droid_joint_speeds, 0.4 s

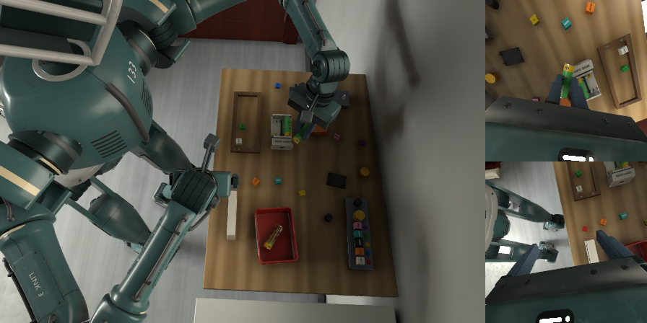R joints 81 33 -73 121 104 -78 152, 312 1 122, -20 46 -87, 91 42 1, 110. L joints 104 56 -103 103 107 -80 122, 450 234 86, -4 -21 -98, -98 22 0, 17. Torso joints 307. Base. Camera 513 -245 841, -19 40 -90, 89 46 2

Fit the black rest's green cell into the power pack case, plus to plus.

[0.00, 0.00, 0.00, 0.00, 0.00, 0.00, 0.00, 0.00, 0.02, 0.58, -0.09, 0.78, -0.41, 0.21, 1.49, 1.00, 0.000, 0.000, 0.000, 0.000]
